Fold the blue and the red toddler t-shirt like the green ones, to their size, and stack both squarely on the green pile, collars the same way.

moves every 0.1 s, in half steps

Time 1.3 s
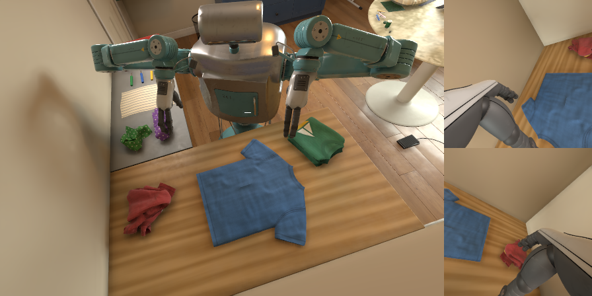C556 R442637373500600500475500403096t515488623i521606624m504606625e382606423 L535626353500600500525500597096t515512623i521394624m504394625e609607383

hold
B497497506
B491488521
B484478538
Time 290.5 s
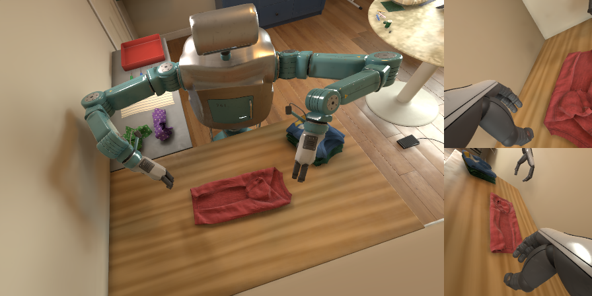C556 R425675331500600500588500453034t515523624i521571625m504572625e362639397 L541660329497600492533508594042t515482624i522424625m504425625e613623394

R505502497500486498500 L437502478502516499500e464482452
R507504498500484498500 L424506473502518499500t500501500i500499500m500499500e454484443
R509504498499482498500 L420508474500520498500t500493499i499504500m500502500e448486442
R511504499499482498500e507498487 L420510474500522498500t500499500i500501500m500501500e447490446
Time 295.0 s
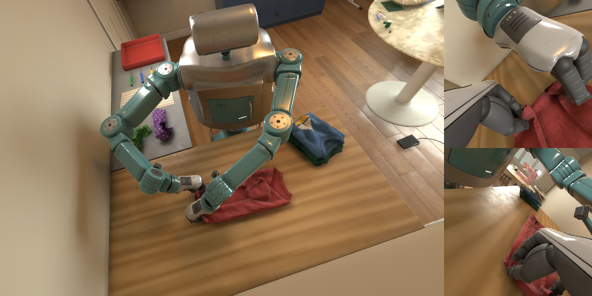C556 R452701331506600501597494522004t515536625i521555626m504555625e380652376 L456701305504600499595497531002t514467625i522450626m504450627e529646360

R500508500t500506499i500494499 Lt504466486i497518491m501510493
Rt500503499i500493499m500501500 Lt506457478i497525486m501514491
R498508500t500512497i499493498m500497499
Rt502528489i498485493m500493496
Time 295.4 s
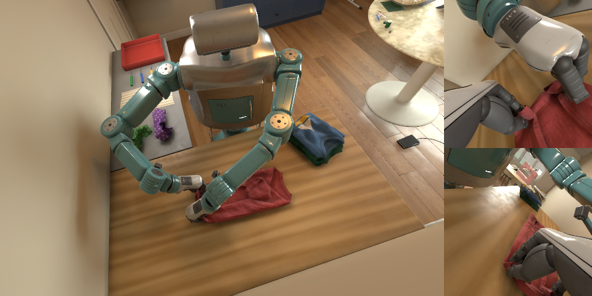C556 R452701331506600501597494522003t515535626i521552626m504554625e380652376 L456701305504600499595496531000t514464625i521449625m504449626e529646360

Rt505540480i497476487m501488494 Lt506459478
Rt506543476i498473485m501486493
hold
hold
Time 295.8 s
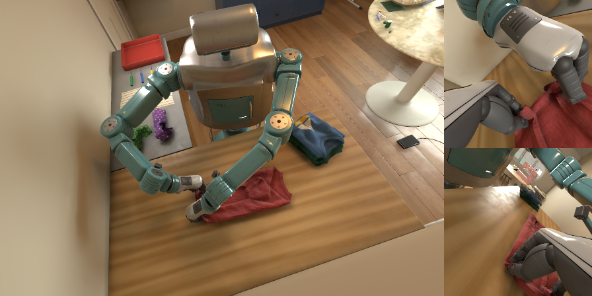C556 R452701331505600501597495522000t514539625i521551626m502552624e380652376 L456701305504600499595496531000t514463625i521449626m504449626e529646360

Rm503488494
R500504500 L502504499
R502492500 L504492499
R506478501t506541477 L509478498502500499500
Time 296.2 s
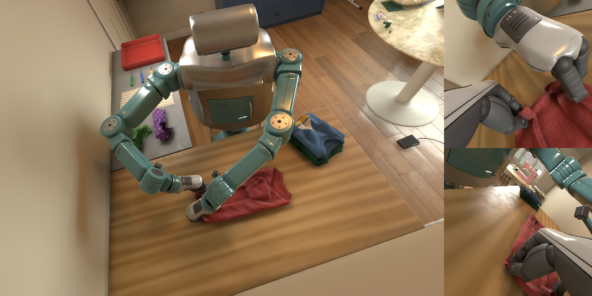C556 R452701331505600501598495522000t515539625i521551626m505553625e380652376 L457701305504600500595496531000t514463625i521449626m504449626e530646359

R514460503m500487493e504476493 L516460500
R521448505500500502500 L522448503502500500500
R527446507499500504500 L529444507501500506500
R533450508499500506500m504488494 L535448509500502510500
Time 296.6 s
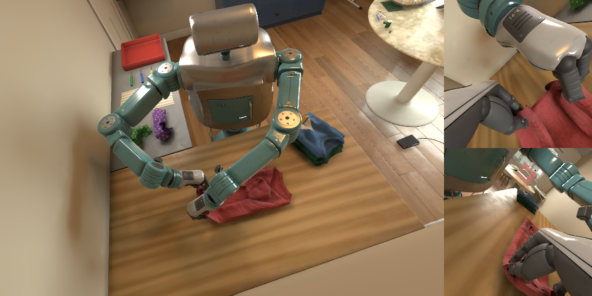C556 R456691332504600501598496522000t514539625i521551626m501552624e381647374 L461691306503600501595497531000t514463625i521449626m504449626e537641358

R539452508499500506500 L539452508498502510500
R541454510498500508500 L543456511498502510500
R545458511498498508500 L545460511497504512500
R547462511498500510500t505541477 L547462511497504514500
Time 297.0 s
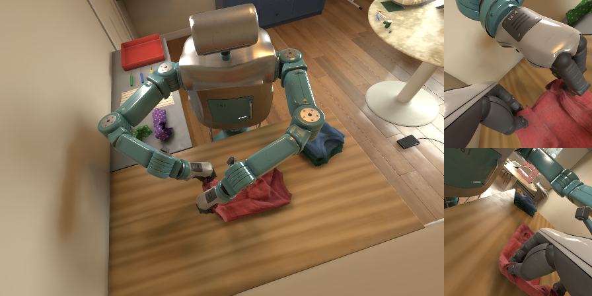C556 R464681334499600499597502522000t516539625i521551626m507553625e387641369 L469681308495600498596505529000t514463625i521449626m504449626e552638357

R550466512498500510500e539466477 L550466512496504516500e576496508
R550470512498500510500 L552470513497504514500
R543478511498500508500 L543478511497502512500
R529486507499500506500 L529488507498502508500
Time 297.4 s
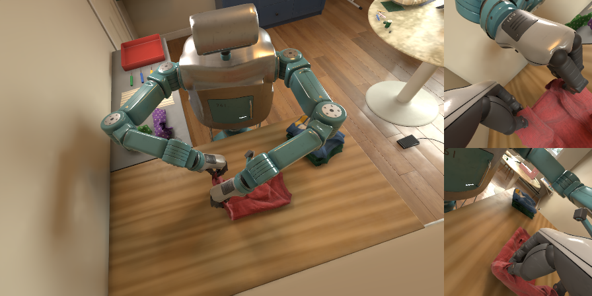C556 R474675337491600498597509522000t516539625i521551626m508553625e395635364 L479675310485599495595516527000t514463625i521449626m504449626e567638359

R514494503 L516494504
hold
hold
hold
hold
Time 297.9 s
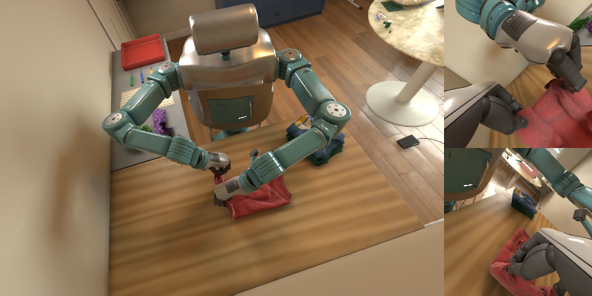C556 R476674337490599497597510522000t516539625i521551626m508553625e397634364 L481674310484599495595517526000t514463625i521449626m504449626e569639359

R502500500500500502500 L502500500
R512496501 L512496503499500504500
R524492504499500504500 L523492506498502508500
R539488510498500508500 L537490507498502510500
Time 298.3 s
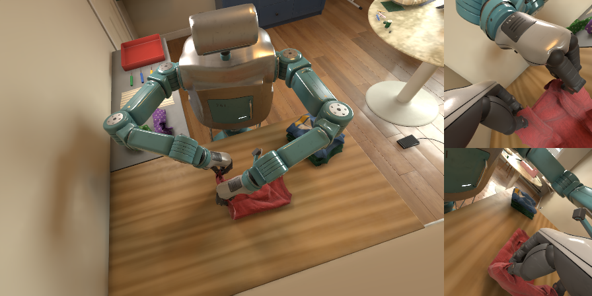C556 R478673337489599497597511522000t516539625i521551626m508553625e399633363 L483673311482598495595519526000t514463625i521449626m504449626e572640360

R547488511498500510500 L547490511497502512500
R550490512498500510500 L550492512497502514500
R549494512498500510500e550478488 L550496512497502512500
R550500512497500512500e556476489 L550500512497502512500
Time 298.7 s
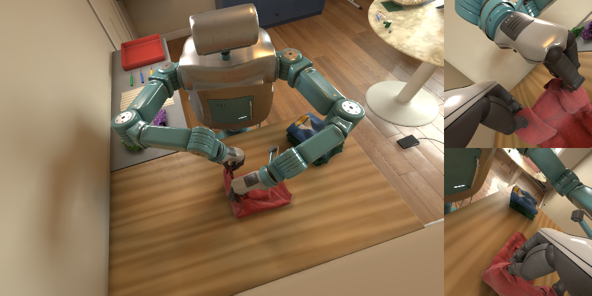C556 R487671339482598496596518522000t516539625i521551626m508553625e409629359 L492671313473596493593528524000t514463625i521449626m504449626e584643365

R550502512497500512500e558478492 L550502512497502514500
R552508513497500512500 L552508513497502514500
R550512512497500512500 L550512512499502512500e545522536
R550516512497500514500 L549516512499502512500e541522535
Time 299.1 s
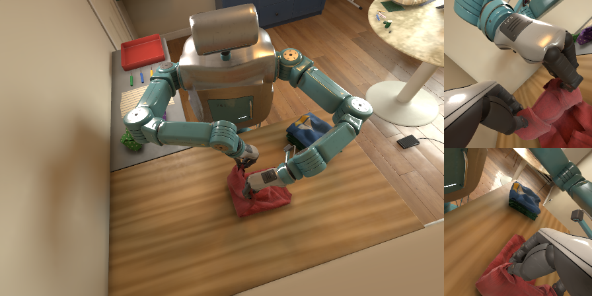C556 R499673342473596494594528521000t516539625i521551626m508553625e422626358 L504672316463593491590538522000t514463625i521449626m504449626e594649372

R549516512497500514500 L549518512497502514500e538526536
R547520511497500512500 L549522510497502514500
R545524511497500512500 L545524509497502514500
R543528511495500511500 L541530510497500514500
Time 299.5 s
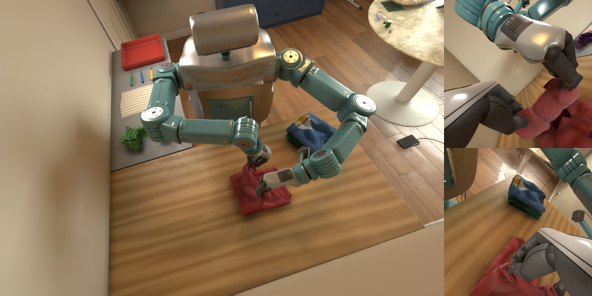C556 R509677344464593492590537521000t516539625i521551626m508553625e436625358 L514676318454588489586547520000t514463625i521449626m504449627e601655380

R541532510495500511500 L541534510497500514500
R539536510497500512500 L539536510497502514500
R537536509498500510500 L537538509497502512500
R535538509498500510500e553530511 L535540509497500512500
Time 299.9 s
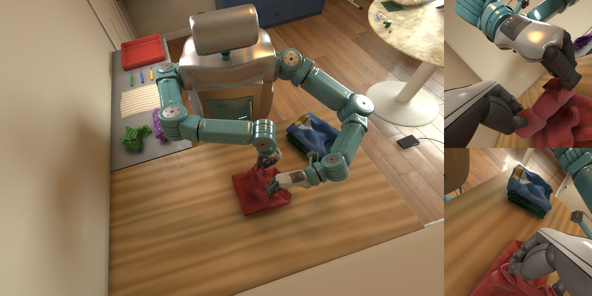C556 R517684346456589490587545520000t516539625i521551626m508553625e448628359 L522684319446583488581556518000t514463625i521449626m504449627e606662387

R531538508498500508500 L533538508499500512500
R525532506499500506500 L525532506500500508500
R516522504497500503500 L516524504499500506500
R508512502 L508512502
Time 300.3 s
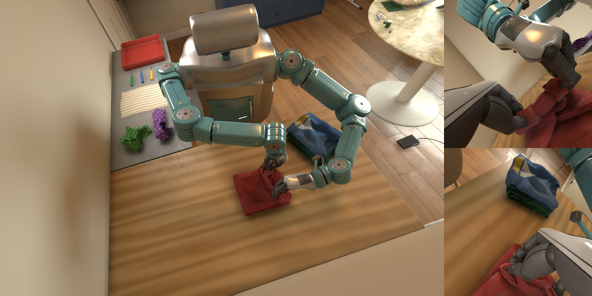C556 R522690347452587489585550519000t516539625i521551626m508553625e456633361 L527690321440579487577561518000t515462625i521449626m504449627e607667392

hold
hold
hold
R500500500
R506502501 L504502501
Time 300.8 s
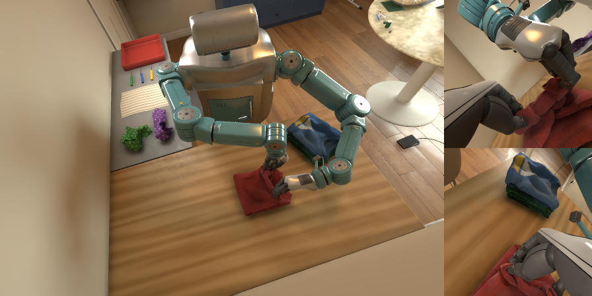C556 R522691347452587489585550519000t516539625i521551626m508553625e457633361 L528691321440579487577561517000t515462625i521449626m504449627e607667392

R510504502 L510504502
R516508504 L516508504
R517512504 L516510504
R517514504e521520507 L516514504500500498500
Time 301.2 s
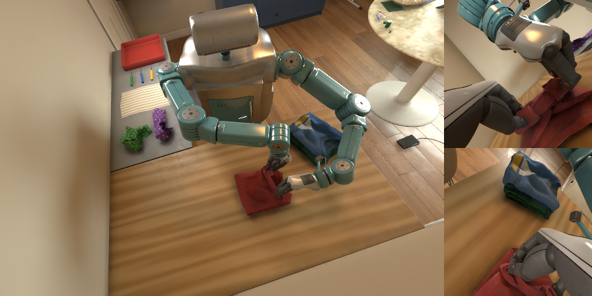C556 R526693348452587489585550519000t516539625i521551626m508553625e460634363 L531693321440579487577561517000t514462625i521449626m504449627e608667393

R516514504e517524506 L514516503501500496500
R510512502 L512514503501500494500
R506510501 L508510502
R504506501
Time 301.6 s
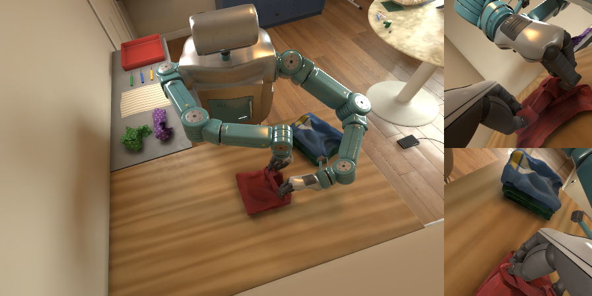C556 R527695348452587489585550519000t516539625i521551626m508553625e462638364 L533695322442581487579559518000t514463625i521449626m504449627e608667394

hold
hold
hold
Rt504537481i497477488m497489494 L500498500501500496500t505464481i498523488m501513492
R500498500502500499500t502517492i499494496m497499498 L500498500502500492500t503483492i499506495m500500496
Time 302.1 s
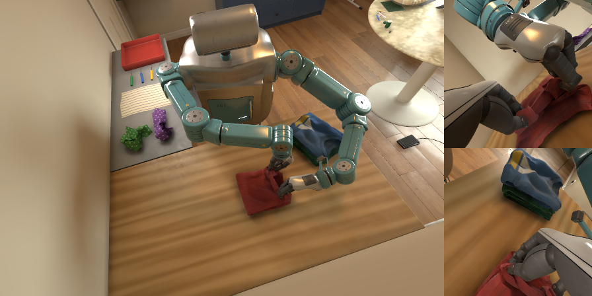C556 R528695348452587489585550519000t516539625i521551626m507553625e462638364 L533695322443581487579559518000t514463625i521449626m504449627e608667394

R500498500503500497500t500492499i500516501m498514500 L500498500502500492500t501506499i500487499m501483500
R500498500501500496500t500483500i499519500m500515500 L500498500502500492500t501516500i500479501m502480501e503484495
R500498500501500496500t500479500i500519499m500517500 L500498500502500492500t501519501i500481500m502482500
R500498500501500496500t500487500i500509499m500509500 L500498500502500492500t500512501i500490500m501492499
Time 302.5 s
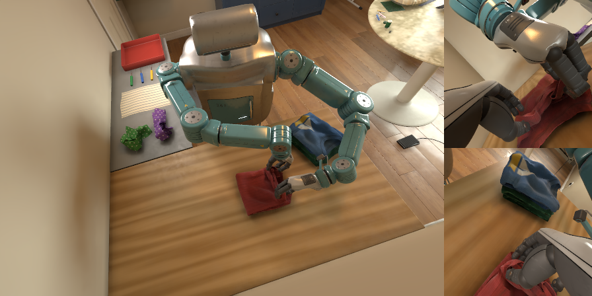C556 R528695348454588489586547519021t515530624i521566626m504566625e461638363 L533695322448584488582554519022t515471624i521433626m504433626e609664393

Rt500496500i500503500m500503501 L500498500501500494500t500504501i500498500m500498500
R500498500501500496500i500499501 L500498500501500494500i500501500
R502498500501500496500 L500498500502500492500t500499500m500501500
R500498500501500496500t500501500i500499500 L500498500502500492500
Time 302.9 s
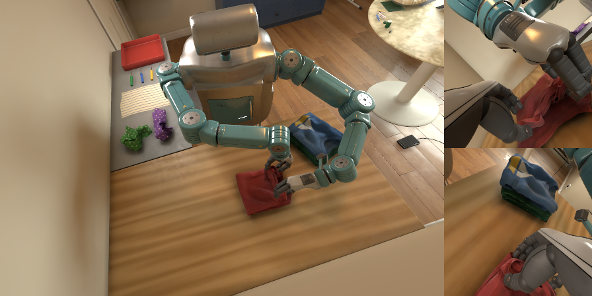C556 R528695348456589490587545520034t515522624i521571626m504571626e460638363 L533695322453587489585549519034t515478625i521429625m504428625e609662392

hold
R500500500
hold
hold
R504502501501500494500 L504502501501500494500
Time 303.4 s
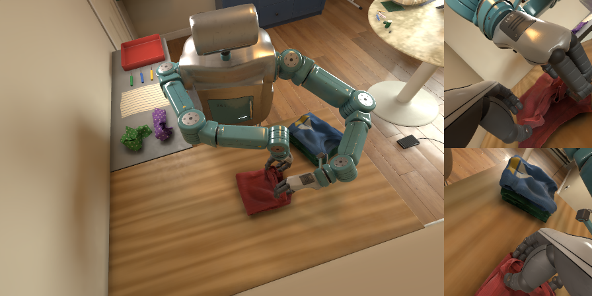C556 R528695348457590490588544520033t515522624i521571625m504571626e459638362 L533694322454588490586547520033t515477625i521429625m504429625e609662392

R510502502503500486500 L510502502503500488500
R514502503505500481500 L516502504504500483500
R517504504506502477500 L520504503505500479500
R523504506505502479500 L524504504504500483500
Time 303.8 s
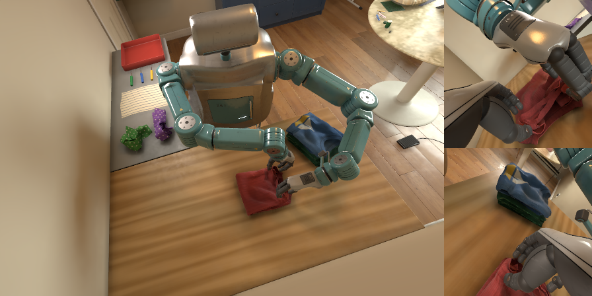C556 R531695349469595493593532521033t515522624i521571625m504571626e455641361 L537695323465593492591536520033t515477625i521429625m504429625e610659391

R526502504504504484500 L525502506503500488500
R527502507503504488500 L527504509502500492500
R527502507503504488500 L525502506502500492500
R525500506501504488500 L525500506
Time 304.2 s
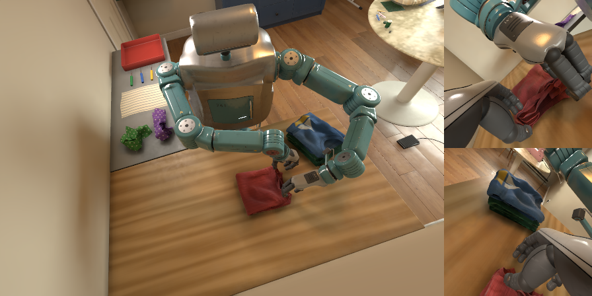C556 R537696350478597496596523519033t515522624i521571625m504571626e456644361 L542696324471595493593530521033t515477625i521429625m504429625e611657392

R523498506500506490500 L527500507501500496500
R523498506502506492500 L529498507
R521496505501504494500 L527496507
R516496504501502496500 L521496505
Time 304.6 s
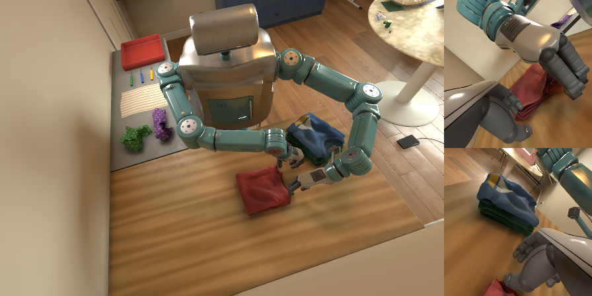C556 R542696352484599498597516516033t515522624i521571625m504571626e457645362 L548696325473596494594527521033t515477625i521429625m504429625e613656395

R512496503501502496500 L514496503
L508498502
hold
hold
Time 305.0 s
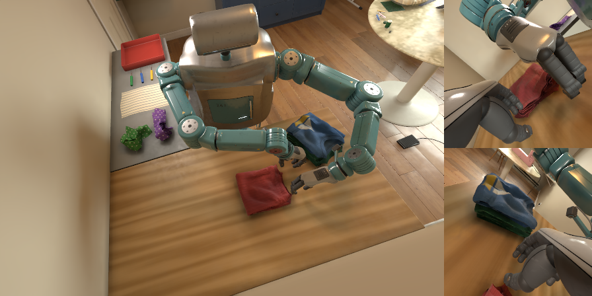C556 R544695352486599498598514515033t515522624i521571625m504571626e458646362 L550695326473596494594527521033t515477625i521429625m504429625e614655396

hold
R496476499500508498500 L501476496501500496500e500482492
R492452498499516496500 L501450494502500492500
R484438498499524496500e468458486 L502436492502498490500
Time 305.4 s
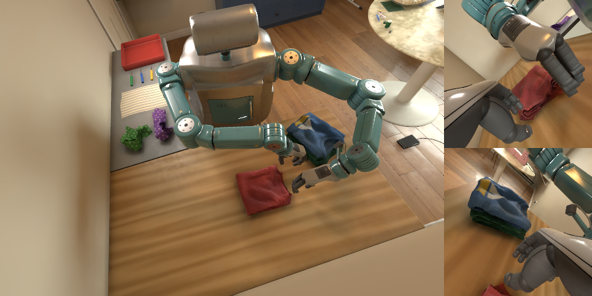C556 R543688352488599499599512507033t515522624i521571625m504571626e455643361 L551689325477597495595524522033t515477625i521429625m504429625e614652395

R480440497501530496500e462444487 L502438490504498491500
R476450496503532497500e457440489 L501446488504500491500
R472462497503534497500e459448492 L501458488504502493500
R467468498502534499500e463464493 L499466489503502495500
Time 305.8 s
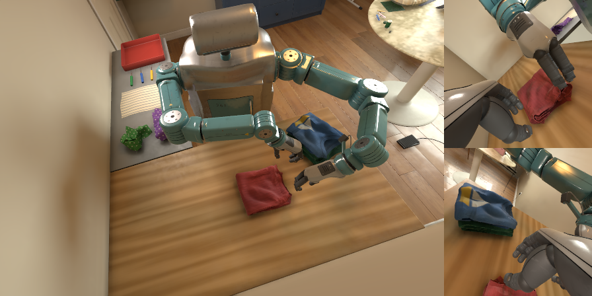C556 R538678352491600503598509483033t515522624i521571625m504571626e447631359 L551678323483598497596517522033t515477625i521429625m504429625e612648391

R466470498502534499500e460470494 L499468487503502495500
R461472499502534499500 L497470487506502493500
R457474498502534499500e458480496 L495472488506500493500
R455478499502534499500 L493474488503500495500
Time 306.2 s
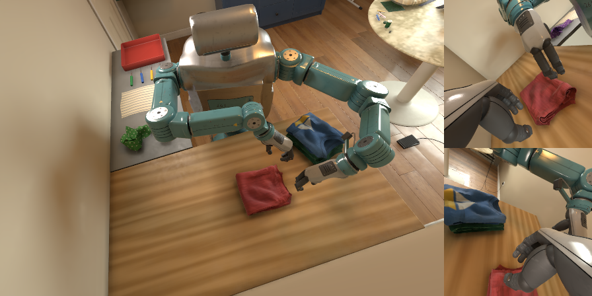C556 R529673351494600506591508459033t515522624i521571625m504571626e438626358 L550672321487599501597512522033t515477625i521429625m504429625e609645385

R453478499502536499500 L493476488503502495500
R449480500502536499500 L491478487503502495500
R445482499502534499500 L489482487503502495500
R441486498502534499500 L487484486503500495500
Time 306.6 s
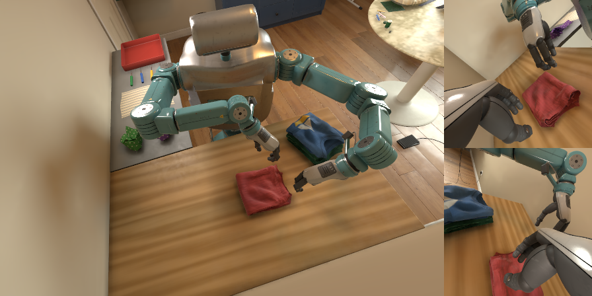C556 R518669351497600508578508437033t515522624i521571625m504571626e428622358 L549667318491600503598508521033t515477625i521429625m504429625e605642381

R438488499504534499500 L487486486504500493500
R434488500504534499500 L485488486504502493500
R430490499502534499500 L483492486503502495500
R426494500502534499500e438482516 L481494485503502495500
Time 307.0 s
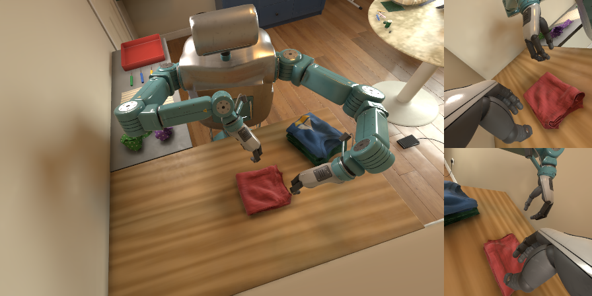C556 R506666352501599511562508422033t515522624i521571625m504571626e416619360 L546665315495600506598504520033t515477625i521429625m504429625e600640376

R426496500502534500500 L481494487503500495500
R438498499502528500500 L484496490503500497500
R457500500502518500500 L490500491503500497500
R480500499502508500500 L493502494
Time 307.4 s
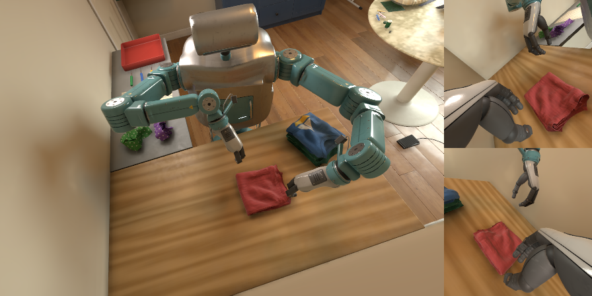C556 R492666352504599512545509411033t515522624i521571625m504571626e406617363 L542665313499600509598500520033t515477625i521429625m504429625e595638372

R494500501
hold
hold
R499500498498508500500t500498500i500503500m500503500 L492500498500502500500t500503500i500498500m500498500
R497500495498518500500 L484500498
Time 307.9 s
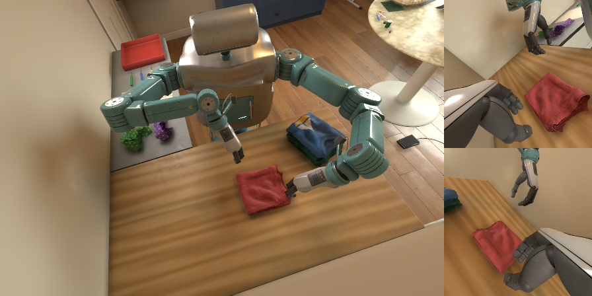C556 R492666352504599511542509410034t515522624i521571625m504571626e406617363 L542665313499600509598500519034t515478625i521428625m504428625e595638372

R498500493499526498500t500498500 L474502498502502499500t500502500m500498500
R498502493499530498500 L468504496502502499500
R496504493499532498500 L466506496502502499500
R496506491499534498500 L466506496502504499500
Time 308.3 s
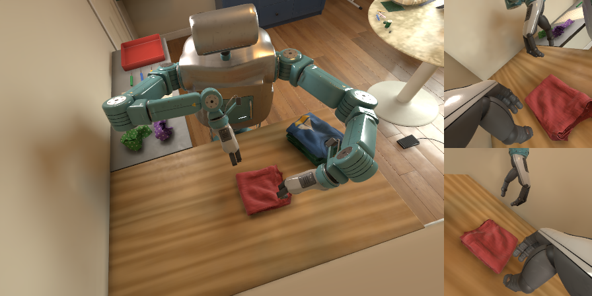C556 R491666350508599509523507403038t515520624i521574625m504574626e408616363 L535665312500599510598498518038t515480625i521427625m504427625e591638369

R498508491499534498500 L466508496
R498508491499534498500e523490497 L468508496e482496487
R499508494499534498500e523488497 L468510496502502499500e480496489
R499508494499534498500 L467510498502504499500e478498488
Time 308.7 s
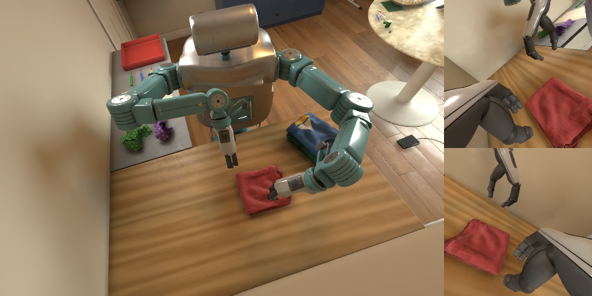C556 R491668348512599506498506400038t515520624i521574625m504574626e413614362 L529667312501599512599497516038t515480625i521427625m504427625e586637366

R500510492499534498500 L467512498
R500510492499534498500 L470512497500502498500
R502512492499534498500 L470512497502502499500
R500512492499534496500 L469512499502504499500
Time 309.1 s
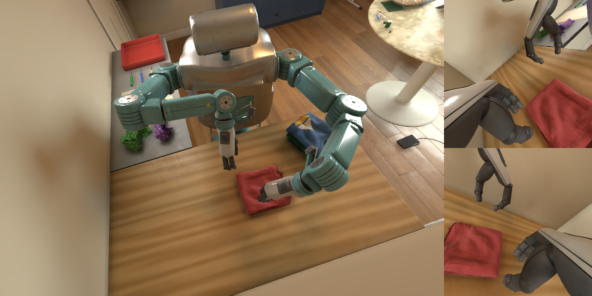C556 R491670346515599501473505404038t515520624i521574625m504574626e419614361 L522670311502599513599496514038t515480625i521427625m504427625e581638364

R502512492499534496500 L469514499
R502512492499534498500 L469514499502502499500
R502512492498534500500 L471514499502502499500
R504514493500534498500 L471514499500504498500
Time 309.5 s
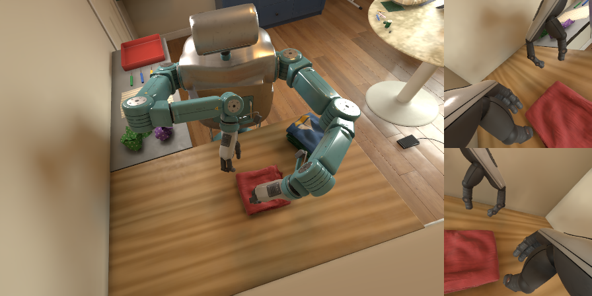C556 R492673344517598496450505414038t515520624i521574625m504574626e425615360 L515673311504599515599495511038t515480625i521427625m504427625e576639361

R504516491500534498500e531500499 L469516499500504498500
R507516489502534499500e533494502 L467516500500504498500
R509516490502534499500e536488505 L465516502500504498500
R509518490502534499500e534498502 L467518502501504496500
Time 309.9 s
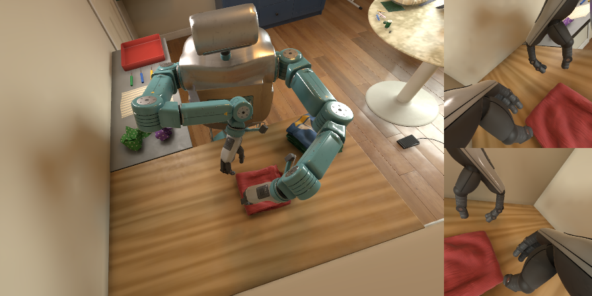C556 R493676342517598493430507429038t515520624i521574625m504574626e432615360 L509676311506599515599493508038t515480625i521427625m504427625e571640360

R509520490502534499500e535508500 L469520501
R510524492502534499500e533518498 L471524501502502499500
R510528492502534499500e528532495 L475528502502504499500
R508532494502532499500e527542492 L481532502501504496500
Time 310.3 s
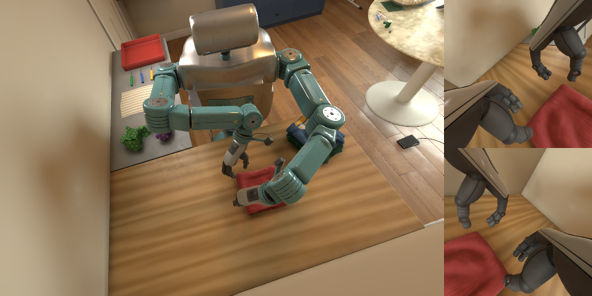C556 R495681340516598491414509449038t515520624i521574625m504574626e439619359 L503681312508598516599491506038t515480625i521427625m504427625e565642358

R503536497502526499500e516544492 L490536500
R500544498500516498500e510546492 L496546499500502498500
R500558498e506560491 L500558500
R500570500500502500500e502576492 L500570502
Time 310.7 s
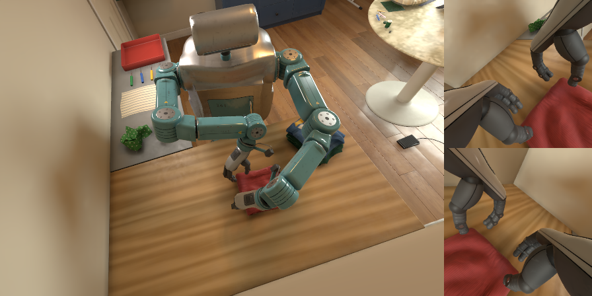C556 R495691340516598490409511461038t515520624i521574625m504574626e441629358 L501691312510598516599489504038t515480625i521427625m504427625e563646358

R500564500e499572496 L500564500
R500546502e500546498 L500546498
R500524502 L500524500
hold
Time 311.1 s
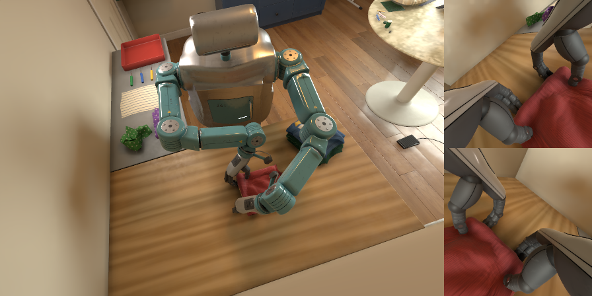C556 R495701340515598490408510461038t515520624i521574625m504573625e441640357 L501701312510598516599489504038t515480625i521427625m504427625e563651359

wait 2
Ri500499500m500499500 Lt500498499
R504504501t500505500i500495500m500495500 L502502500t500494500i500504500m500504500
R506504501 L506502501
R506502501i500495500m500495500 L506502501i500504500m500504500
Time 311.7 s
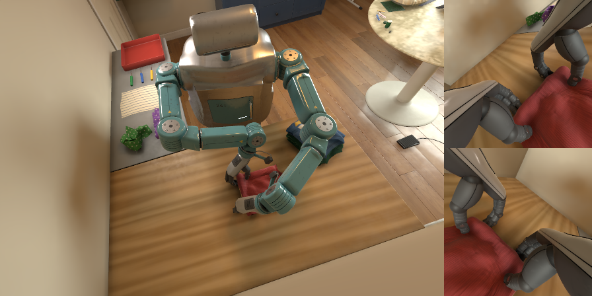C556 R496701340516598490408510461032t515523624i521570625m504570625e442640357 L502701312510598516599489504032t515477625i521430625m504430625e563651359

R506502501t500504500i500495500m500495500 L506502501t500495500i500504500m500504500
Ri500495500m500495500 L506502501t500495500i500504500m500504500
R504502501t500503500i500494500m500495500 L506502501t500495500i500504500m500504500
R506502499t500504500i500494500m500495500 L505502503t500495500i500504500m500504500
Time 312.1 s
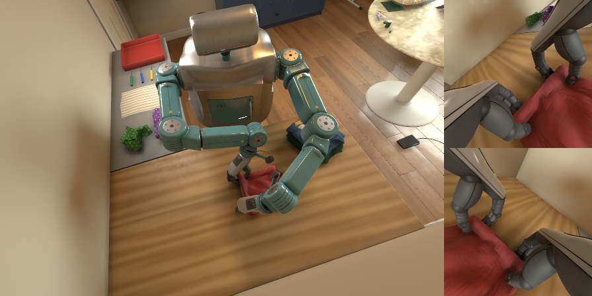C556 R497701340516598490408511461023t515526624i521564626m504564625e442640357 L503701312510598516599489504023t515473625i521434625m504434625e564651359

R506502499i500494500m500495500 L505502503t500495499i500504500m500504500
R506502501t500504500i500494500m500495500 L506504501t500494499i500505500m500504500
R506504501t500504500i500493499m500495500 L506504501i500505500m500505500
R506504501t500504500i500493499m500495500 L506502501i500505500m500505500
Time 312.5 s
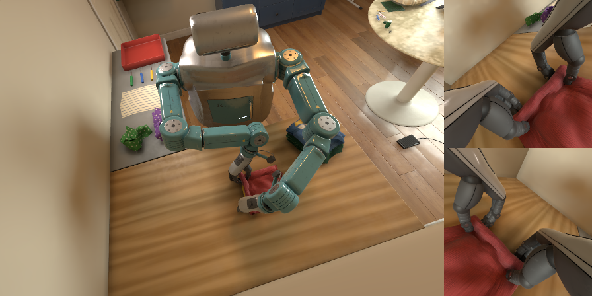C556 R498701340516598489408511461013t515530624i521558626m504558626e443640357 L504701312510598516599489504015t514469624i521439626m504439625e565652359

R506504501t500504500i500493499m500494499 L506504501t501496500i500506500m500505500
R506504501t501505500i500494500m500494500 L506504501t501496500i500506500m500506500
R506504501t501506500i500494499m500494500 L506504501t500495500i500507499m500506499
R506504501t500501499i500492498m500494499 L506504501t500494500i500508499m500507499
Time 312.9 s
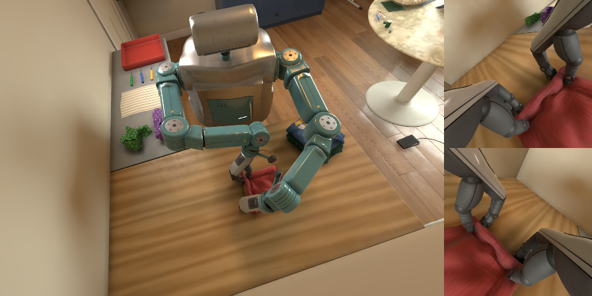C556 R499700340516598489408510461007t515531625i522553626m504554627e444640358 L505700313510598516599489504009t515467625i521443626m504443626e566652359

Rt500504499i499496499 Lt500499500i500508499m500507499
Rt502519494i498487495m500493496 Lt500499499i500508498m500507499
Rt504534487i497479490m501489494 Li500503499m500508499
Rt506543479i496472485m501486492 Lt500488497i499507497m500504497
